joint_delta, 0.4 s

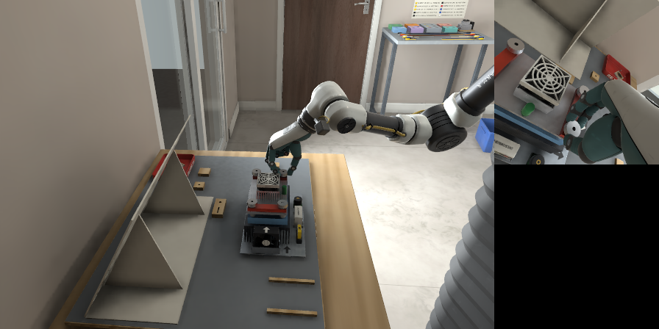R joints 7 27 104 13 -76 26, 474 -395 953, 0 1 -100, 94 -34 -1, 14, tips 15 31 124, 24 60 125, 5 61 125, -10 40 60, -21 40 54. Torso joints 453. Base. Camera 728 378 1466, -17 -84 -52, -98 21 -2

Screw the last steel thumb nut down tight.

R565379433237388733486t503527489i498488495m500486493r500501497l500501497 B500500500
